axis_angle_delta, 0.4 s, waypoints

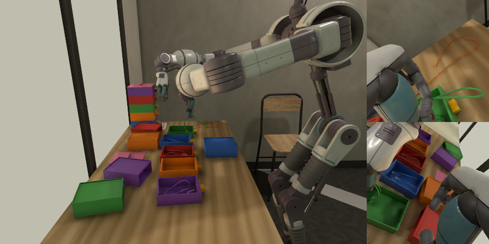R 744 -211 194, -1 0 -100, 10 100 0, 24, tips 24 27 133, 25 89 135, 9 54 93. L 592 -129 110, -1 0 -100, 2 100 0, 0, tips 24 -45 133, 28 -63 135, 9 -55 81. Base. Camera 589 1196 509, 3 -95 -31, -100 -3 -3

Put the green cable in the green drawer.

right position: 0.0 0.0 0.0; gripper: 2.5; thumb: 0.0 -0.1 0.0; index: 0.0 0.0 0.0; middle: 0.0 0.0 0.0
left position: 6.6 0.0 -3.4; rotation: -0.16 -0.96 0.24 0.2; gripper: 0.1; thumb: 0.1 -0.3 -0.1; index: 0.0 0.3 -0.2; middle: 0.0 0.1 0.1
base: 0.0 0.0 0.0
